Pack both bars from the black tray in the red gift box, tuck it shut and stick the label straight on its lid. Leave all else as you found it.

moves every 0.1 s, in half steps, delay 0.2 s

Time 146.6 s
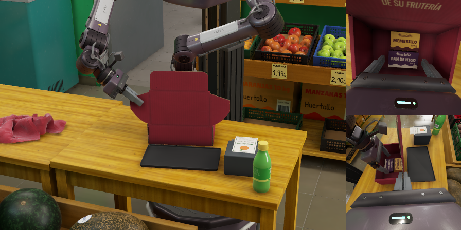C525 R473689682576564491487501401002e445608765 L506716699496596471401500514103e573622687

L471444503489550506500
L470458503490554507500
L470464503490554507500
L470464503488556508500
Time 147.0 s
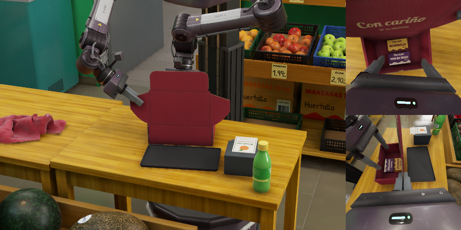C525 R473689682576564491487501401002e445608765 L502700699485594469408498538103e576616685

L470460505488556510500
L473454507490554514500
L475446506490554516500
L479436507491554518500
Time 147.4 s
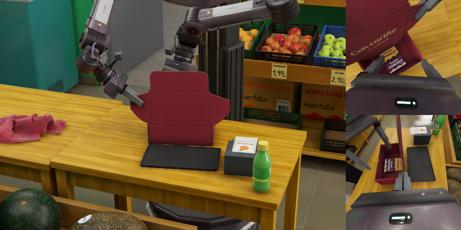C525 R473689682576564491487501401002e445608765 L496692700467590471432498573103e585609686

L483426507490552522500
L486418509491550526500
L488414508494550527500
L490412507494550527500
